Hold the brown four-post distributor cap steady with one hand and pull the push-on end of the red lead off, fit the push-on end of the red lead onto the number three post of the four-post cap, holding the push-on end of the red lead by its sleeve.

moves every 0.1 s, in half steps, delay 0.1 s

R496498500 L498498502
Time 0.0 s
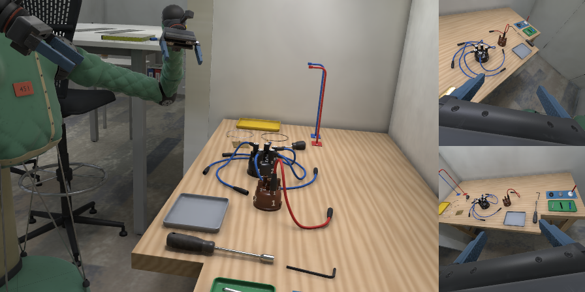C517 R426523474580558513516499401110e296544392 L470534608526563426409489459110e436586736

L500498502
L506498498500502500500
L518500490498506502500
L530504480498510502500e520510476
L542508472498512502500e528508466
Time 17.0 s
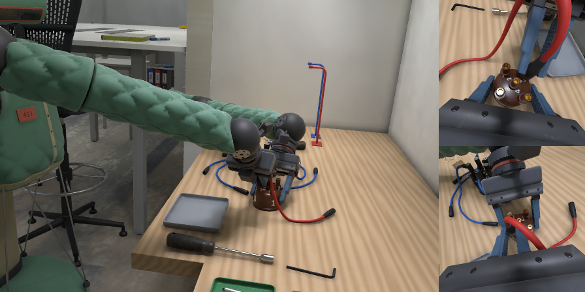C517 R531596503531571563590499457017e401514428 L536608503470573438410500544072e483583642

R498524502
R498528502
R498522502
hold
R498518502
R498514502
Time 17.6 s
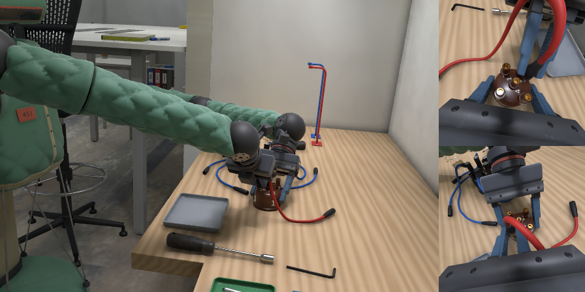C517 R531598503531571564590499457017e401516427 L536608503470573438410500544072e483583641

R498508502
R498504502
R498498502
R498494502
R498492502 L498514502
hold
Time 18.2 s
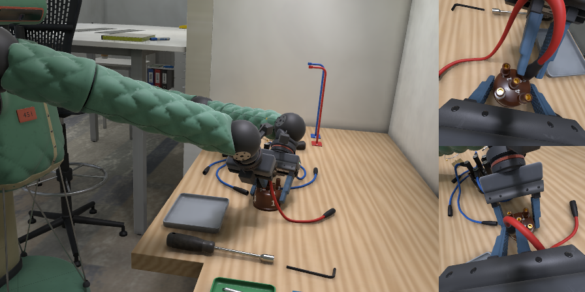C517 R531598503530572563590500457017e401514428 L536608503470573438410500544072e483583642

hold
R498494502 L498506502
R498496502500500500511 L498500502502500500523
hold
hold
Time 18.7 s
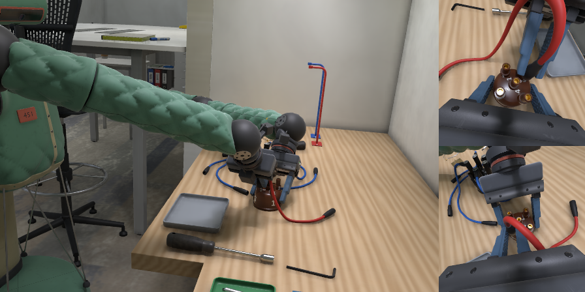C517 R531598503530572563590500457017e401514428 L536608503470573439410500544080e483582642

L496496502
R496496500 L498492504
R494488492 L502484510
R490476482 L508470520
R480456466 L512448532
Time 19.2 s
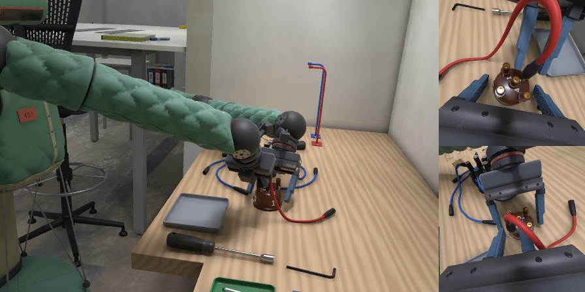C517 R530596501530572563590500457028e400513428 L536607504470573439410500544095e483581642

R472438452 L518428542
R470428444e468500476 L520414544
R470426440500500500527e470500478 L518408544
R474438450 L514422534
R482456468 L510446524
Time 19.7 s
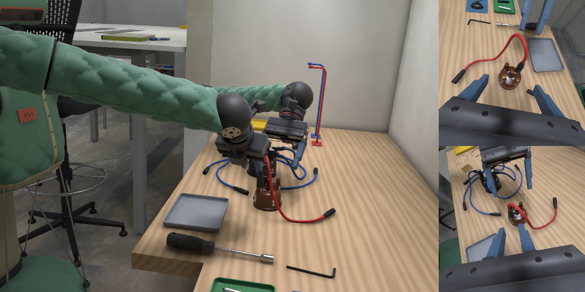C517 R523579487530572563590499457031e387508421 L541586514470573439410500544095e484572648

R490478484 L506470514
hold
hold
hold
R498496502
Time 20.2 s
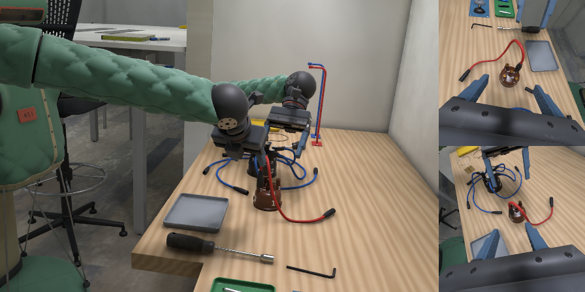C517 R521575483530572563590500457055e383507419 L543581516470573439410500544095e485568649

hold
hold
hold
hold
hold
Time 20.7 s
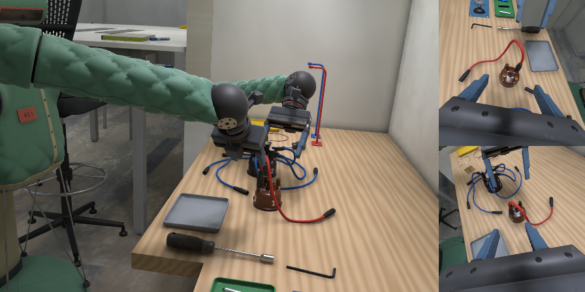C517 R521575483530572563590500457055e383507419 L543581516470573439410500544095e485568649

hold
hold
hold
hold
hold
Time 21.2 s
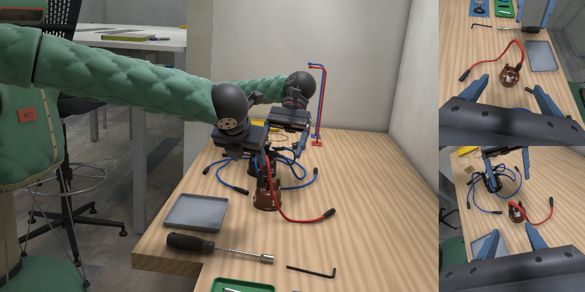C517 R521575483530572563590500457055e383507419 L543581516470573439410500544095e485568649

done
